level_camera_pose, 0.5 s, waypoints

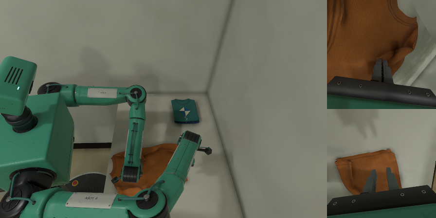R 139 884 447, -1 100 0, 7 0 -100, 24. L -131 985 479, -7 81 59, -32 -57 75, 2. Base. Camera 1018, 3 73 68, 100 -4 0
R535721362499600500507500400024 L467746370493581559468443575002 B500500500

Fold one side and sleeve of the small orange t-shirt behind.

R533729383499600500495500400024 L467746370493581559468443575006
